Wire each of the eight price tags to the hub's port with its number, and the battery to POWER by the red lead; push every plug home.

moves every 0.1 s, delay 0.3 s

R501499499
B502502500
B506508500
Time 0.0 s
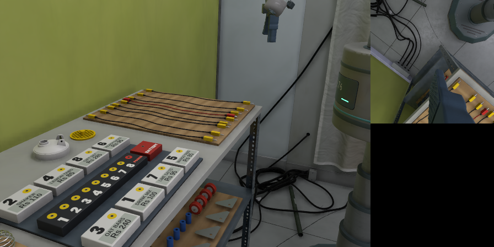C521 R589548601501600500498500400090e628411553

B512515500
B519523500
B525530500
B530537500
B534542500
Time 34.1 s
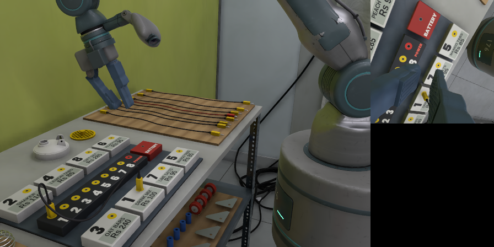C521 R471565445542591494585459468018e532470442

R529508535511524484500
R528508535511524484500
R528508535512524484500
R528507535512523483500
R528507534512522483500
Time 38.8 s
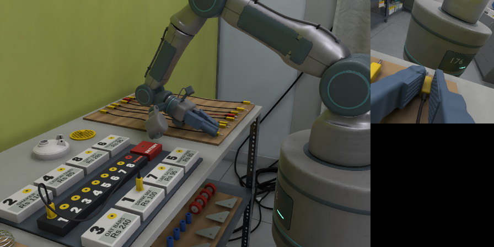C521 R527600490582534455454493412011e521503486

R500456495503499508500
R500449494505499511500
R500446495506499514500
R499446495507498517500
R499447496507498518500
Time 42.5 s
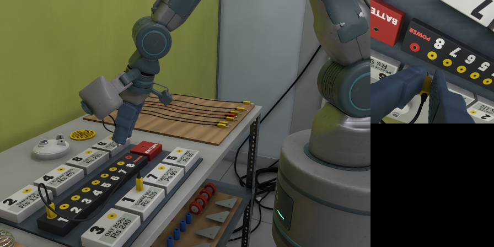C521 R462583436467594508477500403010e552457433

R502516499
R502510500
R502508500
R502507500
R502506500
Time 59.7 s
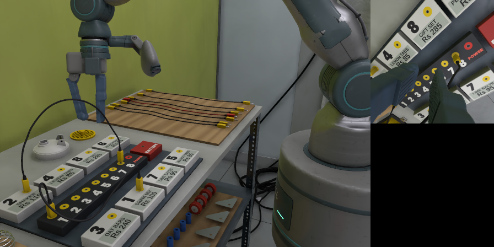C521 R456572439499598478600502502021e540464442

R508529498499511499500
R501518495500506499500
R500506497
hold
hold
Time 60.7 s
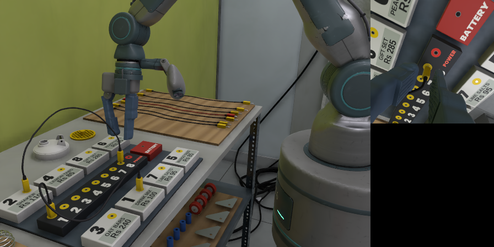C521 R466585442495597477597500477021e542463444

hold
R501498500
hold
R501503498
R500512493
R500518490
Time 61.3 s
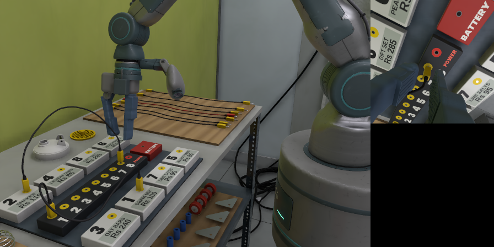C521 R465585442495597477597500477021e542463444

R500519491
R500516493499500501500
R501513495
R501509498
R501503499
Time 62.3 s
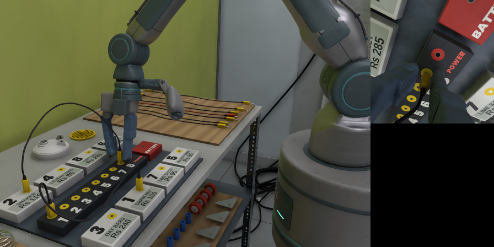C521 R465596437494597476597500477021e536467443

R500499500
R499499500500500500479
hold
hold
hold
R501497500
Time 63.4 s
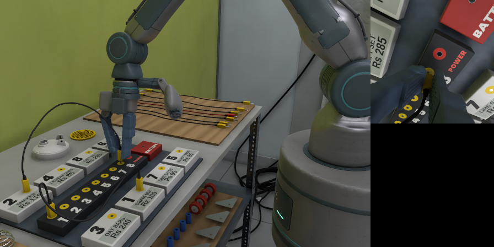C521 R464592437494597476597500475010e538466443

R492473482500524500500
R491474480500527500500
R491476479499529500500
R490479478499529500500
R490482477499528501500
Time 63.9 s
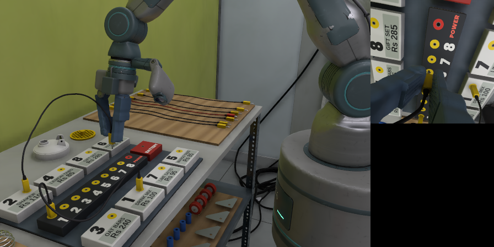C521 R459578428484597482577500436010e546460437

R490486476500527500500
R490489476500527500500
R489491475499527500500
R490493475499527500500
R490495475499526500500
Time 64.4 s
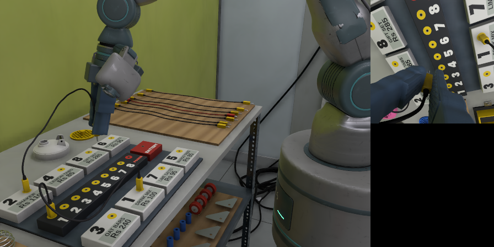C521 R454570417478597491540501408010e549458430

R490497474500527501500
R489499473500528501500
R489501472499529500500
R489505473499528500500
R490511475500526500500
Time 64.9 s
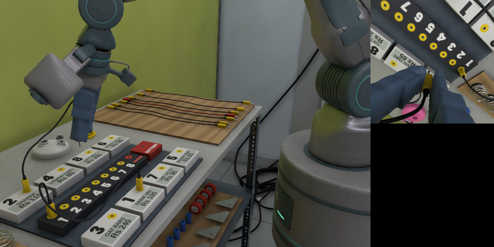C521 R448569403476597503490501400010e545462421

R492517479500521500500
R494521485499516501500
R498523492499510501500
R500522498500505501500
R501514500500502500500
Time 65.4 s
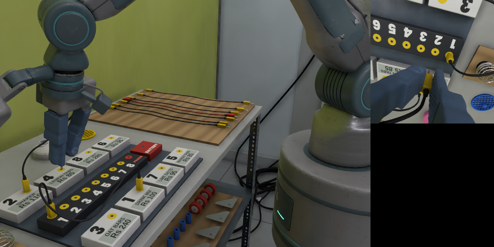C521 R442576391479597513450501414010e535471412

R501504501
hold
hold
hold
hold
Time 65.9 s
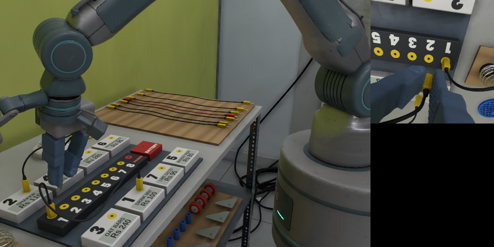C521 R442583390480597514445500416010e533473410

hold
R501498502
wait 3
R501510502500501501500
R501521503500501502500
R502522503
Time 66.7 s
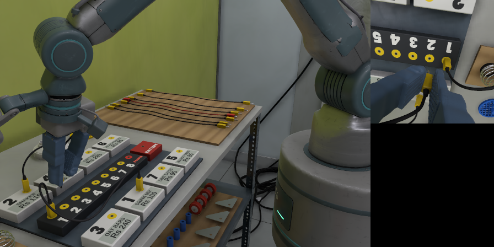C521 R442583390480597514445501416010e533473410

R501514502
R502509502
R501507502
R501506501
R501506501
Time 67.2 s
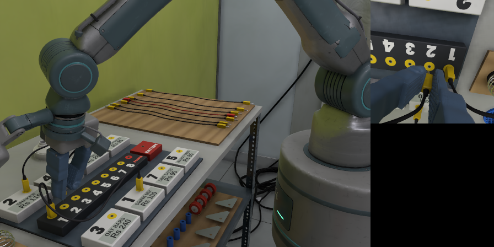C521 R442592391478597514445500417010e530476409

hold
R502501501
hold
hold
R502504501
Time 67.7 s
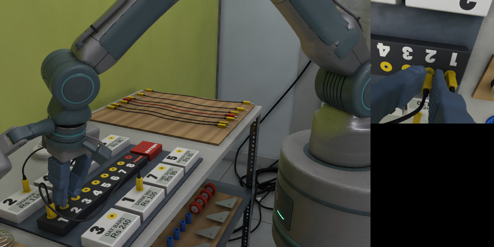C521 R442595391478596514445499417010e529477409

R502508501
R502510501
R502510501
R502511501
R501510501
hold
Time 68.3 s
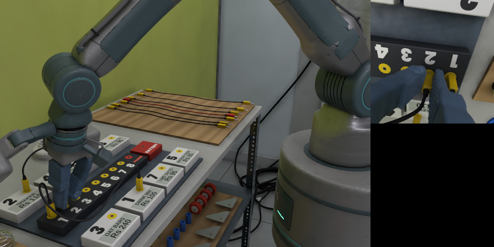C521 R442596391477596514445499417010e528478408

R502508501
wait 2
R501503501
R501500501500500500510
R501499501500501500507
hold
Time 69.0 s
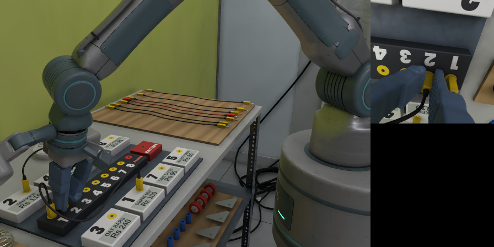C521 R442597391478596514445500417010e528478408

hold
R502496501
R503486500
R504474499
R507461496
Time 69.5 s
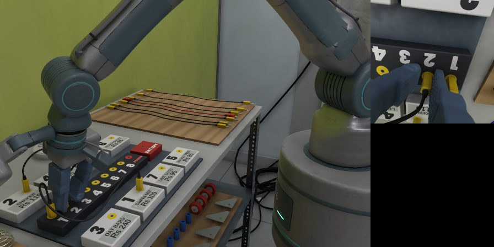C521 R442597391478596515444500417018e528478408

R510453494
R512448492
R513447493
R514447496
R517449501499499498500
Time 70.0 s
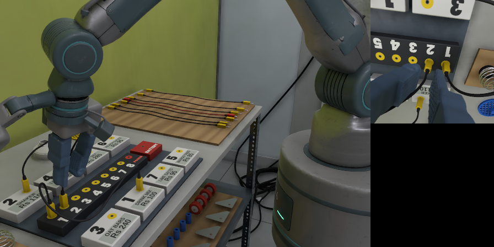C521 R445577388478596514444499417018e537469410

R521456513497499496500
R524466528496499494500
R526481540495499491500
R527494546493499488500
R527503549492498487500
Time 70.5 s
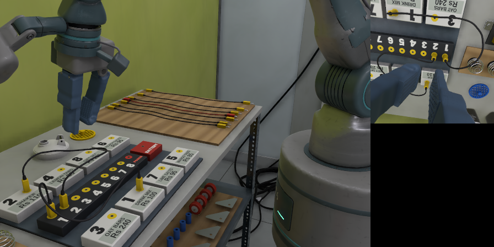C521 R455553392482598511445499416018e551459417

R527506549492498487500
R527508548492498487500
R527510548492498486500
R526512548493498486500
R526512547493498486500
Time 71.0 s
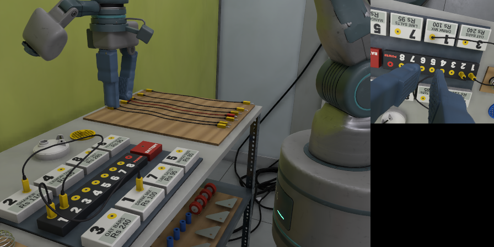C521 R469554417504600496448499415018e555456430

R527512547493498486500
R527512547492498487500
R527512547492498487500
R527511547493498486500
R526511547493498486500
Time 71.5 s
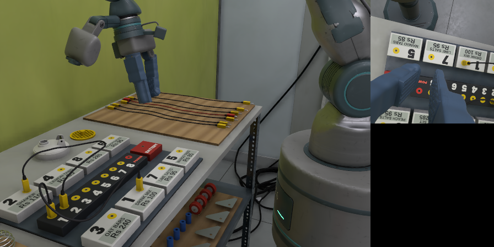C521 R483561442528594482451498413018e549458441

R526511547493498486500
R527511547493497486500
R527511546493497486500
R526511547493498487500
R526511547493498487500
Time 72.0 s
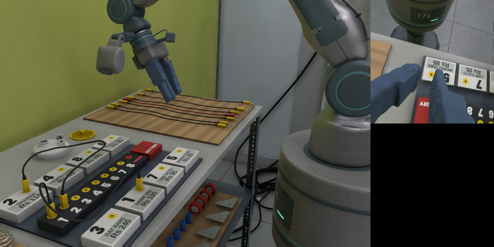C521 R497567467551581469453496412018e540466456

R526511547493497486500
R526511546493497486500
R526511546493497486500
R527511546493497487500
R526516544494497488500
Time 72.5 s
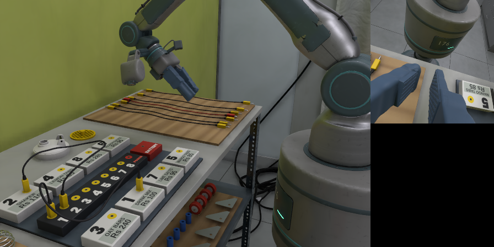C521 R510573492569561460455493411018e532480475

R525521538495498490500
R521528524496498492500
R516531510497498494500
R508521501499498496500
hold
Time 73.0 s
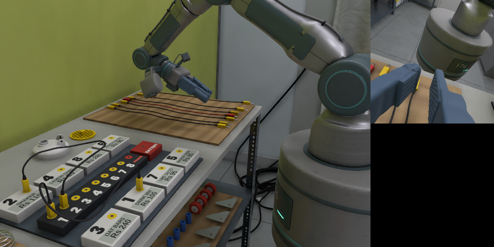C521 R523583513580541456456491411018e528498492

hold
hold
R501499499
hold
R505502494502500502503
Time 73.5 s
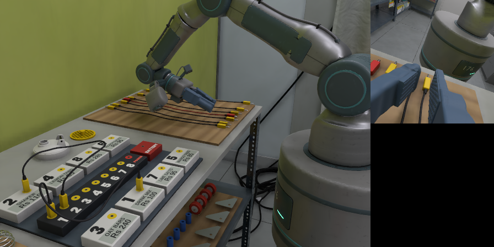C521 R525588513582537457457491410018e527503494

R513507486506500506500
R520510480511500509500
R521513480514500511500
R516515484512500511500
R510515490509500509500
R505513495506500506500
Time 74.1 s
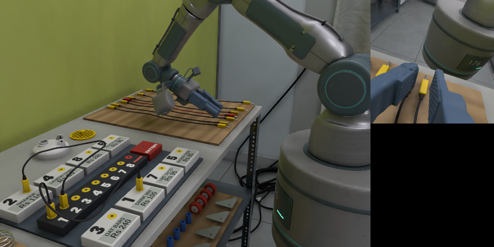C521 R532593506577552463458499409021e532491488

R502510498
R501507499
hold
hold
R500501498
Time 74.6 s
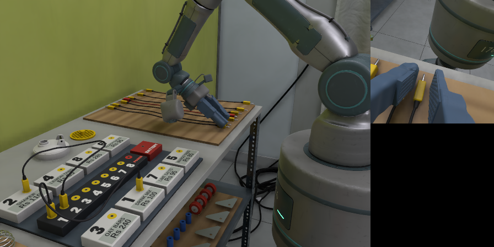C521 R535599504573561469458504409020e534486486

R499500496
R498499493
R497499491
R496499488
R496499487
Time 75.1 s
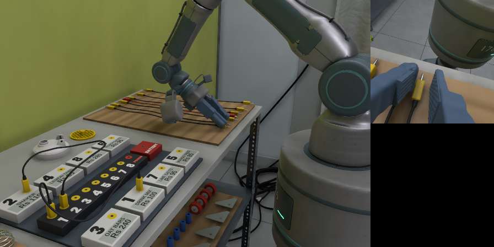C521 R534599503573561469458505409021e533486485

R498498491
R500495497499501500496
R500489500498501499500
R499484502497500498500
R495483505495499495500
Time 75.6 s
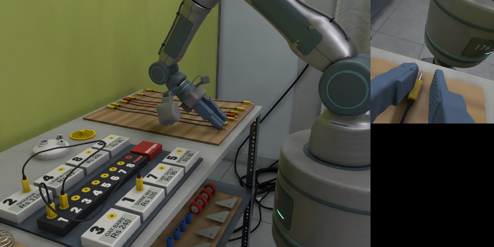C521 R532598499573561469458504410021e533485483

R490485509492500491500
R485488512490500489500
R484489513489500488500
R486491512490499489500
R489493510492499491500
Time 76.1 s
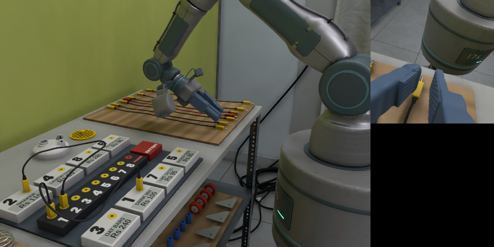C521 R528591503579549462458498409017e529492486

R494495505
hold
hold
hold
hold
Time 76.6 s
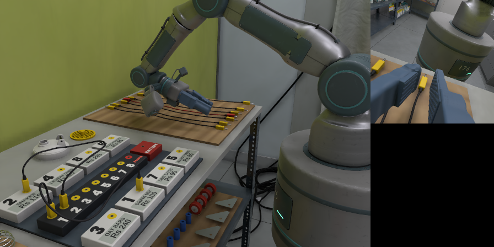C521 R522588507584535458458493410017e524503490

hold
R501499498
R501499497
hold
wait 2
R510510496500503500500
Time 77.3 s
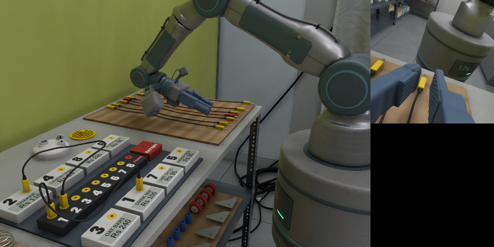C521 R522588507584535458458493410017e524503490

R518521492500506500500
R520523490499506500500
R516519490500504500500
R512514491
R509509493
R505504496
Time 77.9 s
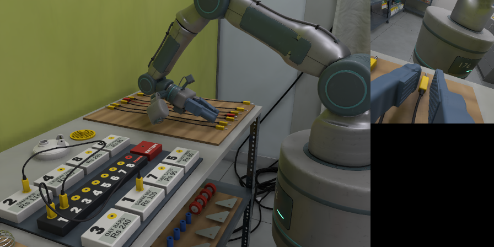C521 R529596504581534452452493413017e525505493

hold
hold
R501501498500500500492
R501501498500500500492
R501501498499500501492
R501501498499500501488
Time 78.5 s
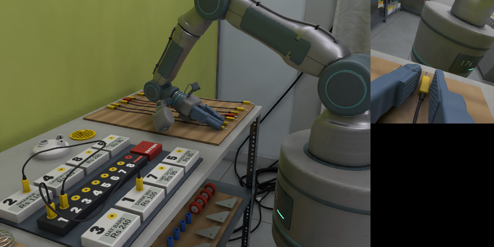C521 R531600502581534452451493413017e525505494

hold
hold
R501494498501500501500
R501482497
R501467496502500504500
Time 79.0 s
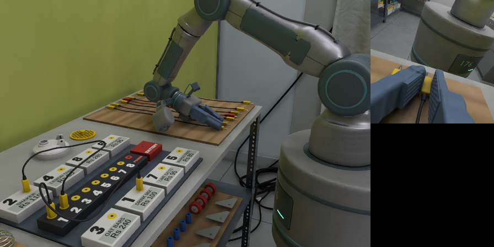C521 R531600502581533452451493413011e525505494

R500456496502499507500
R500449495503498511500
R499447495505497514500
R499446495506497516500
R499446496505497517500
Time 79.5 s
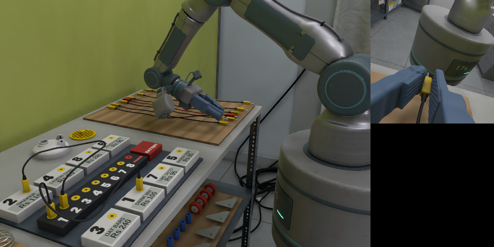C521 R531585500578541454453492412011e533488486

R498446495505496517500
R495448492506496518500
R486456483506497518500
R475470473506497517500
R466487466506497517500
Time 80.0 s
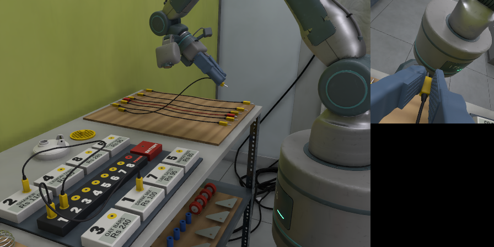C521 R530557498564568464462488408010e554462468

R461503463505497518500
R461512462505497519500
R460516463506497519500
R460516463506497520500
R460516462505497520500
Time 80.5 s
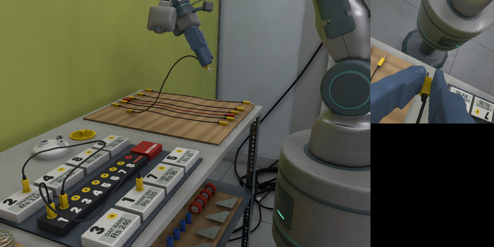C521 R514549483540589477472488405010e564454453

R461516462505497520500
R460516463506497519500
R460516463506497519500
R460516463506496519500
R461517463505496519500
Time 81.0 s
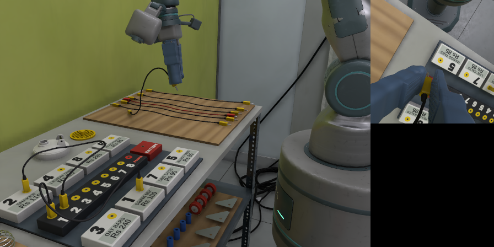C521 R492558463509599489483491402010e567451444

R461518464505497518500
R464523467504497516500
R469530470503498513500
R478534478502498510500
R488534488501499506500
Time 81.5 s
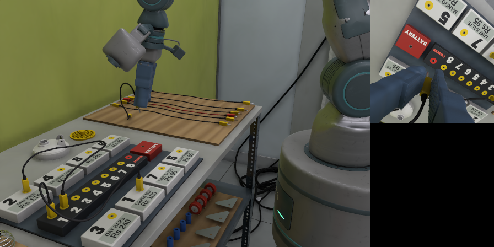C521 R471567444478598500491498400010e563452437

R497526497
R501513500500500501500
hold
hold
hold
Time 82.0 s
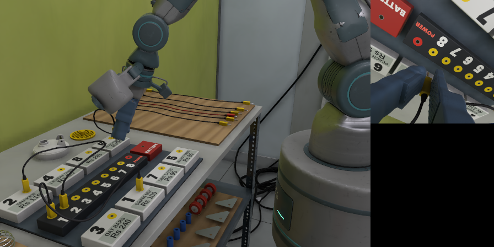C521 R462583436467594502494499400010e553456435

hold
hold
R501499501
hold
R500499501
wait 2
R504511499500500501500
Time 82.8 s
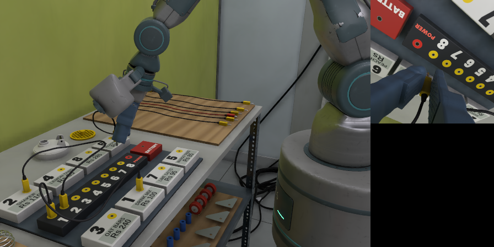C521 R462583436466594502494500400010e553457435

R507523498
R506524498
R504516499500500501500
R503510499
R502507499
